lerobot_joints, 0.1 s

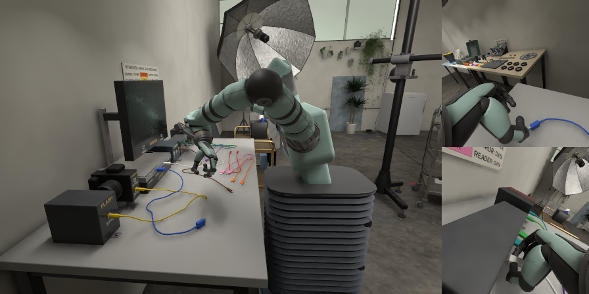R joints 123 51 -122 82 -126 94 -55, 664 -293 44, 34 -2 -94, -5 -100 0, 2, tips 11 27 91, 16 46 93, 6 38 53. L joints 150 80 -138 117 -133 136 -29, 439 409 143, 29 41 -87, 82 -57 0, 13, tips 14 -22 90, 14 -57 92, 5 -37 62. Torso joints 133. Base. Camera 305 1062 423, 10 -96 -27, -99 -10 -2
{"right_j1.pos": 123.2, "right_j2.pos": 51.5, "right_j3.pos": -122.2, "right_j4.pos": 81.6, "right_j5.pos": -125.8, "right_j6.pos": 93.9, "right_j7.pos": -54.8, "right_grip.pos": 3, "right_thumb_x.pos": 10.6, "right_thumb_y.pos": 27.2, "right_thumb_z.pos": 90.6, "right_index_x.pos": 15.6, "right_index_y.pos": 45.7, "right_index_z.pos": 93.0, "right_middle_x.pos": 5.6, "right_middle_y.pos": 38.2, "right_middle_z.pos": 52.7, "left_j1.pos": 150.2, "left_j2.pos": 80.2, "left_j3.pos": -137.6, "left_j4.pos": 117.4, "left_j5.pos": -132.6, "left_j6.pos": 136.4, "left_j7.pos": -29.1, "left_grip.pos": 16, "left_thumb_x.pos": 14.2, "left_thumb_y.pos": -21.6, "left_thumb_z.pos": 90.5, "left_index_x.pos": 14.2, "left_index_y.pos": -56.8, "left_index_z.pos": 91.6, "left_middle_x.pos": 5.3, "left_middle_y.pos": -36.7, "left_middle_z.pos": 62.2, "t1.pos": 133.3, "forward.pos": 0.0, "left.pos": 0.0, "turn_left.pos": 0.0}

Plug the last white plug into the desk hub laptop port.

{"right_j1.pos": 122.9, "right_j2.pos": 50.5, "right_j3.pos": -121.9, "right_j4.pos": 79.7, "right_j5.pos": -125.3, "right_j6.pos": 94.2, "right_j7.pos": -55.3, "right_grip.pos": 0, "right_thumb_x.pos": 17.6, "right_thumb_y.pos": 48.2, "right_thumb_z.pos": 78.6, "right_index_x.pos": 20.6, "right_index_y.pos": 24.7, "right_index_z.pos": 76.0, "right_middle_x.pos": 5.6, "right_middle_y.pos": 38.2, "right_middle_z.pos": 52.8, "left_j1.pos": 149.9, "left_j2.pos": 80.0, "left_j3.pos": -137.5, "left_j4.pos": 117.1, "left_j5.pos": -132.5, "left_j6.pos": 136.2, "left_j7.pos": -29.2, "left_grip.pos": 16, "left_thumb_x.pos": 14.3, "left_thumb_y.pos": -21.7, "left_thumb_z.pos": 90.5, "left_index_x.pos": 13.9, "left_index_y.pos": -56.5, "left_index_z.pos": 91.5, "left_middle_x.pos": 5.2, "left_middle_y.pos": -36.9, "left_middle_z.pos": 62.4, "t1.pos": 133.3, "forward.pos": 0.2, "left.pos": 0.0, "turn_left.pos": 0.0}
